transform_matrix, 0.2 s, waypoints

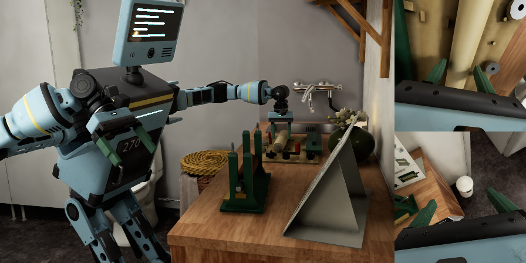R 464 -442 1140, 70 -6 -71, -8 -100 0, 110. L 451 621 940, 0 0 -100, -98 -22 0, 60. Base. Camera 1073 -1136 1381, -51 83 -21, 86 52 -6
right matrix: 0.710 -0.080 0.700 0.464 -0.058 -0.997 -0.055 -0.442 0.702 -0.001 -0.712 1.140; gripper: 0.110
left matrix: 0.222 -0.975 0.002 0.451 -0.975 -0.222 0.000 0.621 0.000 -0.002 -1.000 0.940; gripper: 0.060
base: 0.000 0.000 0.000

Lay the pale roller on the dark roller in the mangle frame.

right matrix: 0.711 -0.075 0.699 0.463 -0.055 -0.997 -0.050 -0.441 0.701 -0.003 -0.713 1.140
left matrix: 0.222 -0.975 0.003 0.451 -0.975 -0.222 0.000 0.621 0.001 -0.003 -1.000 0.924
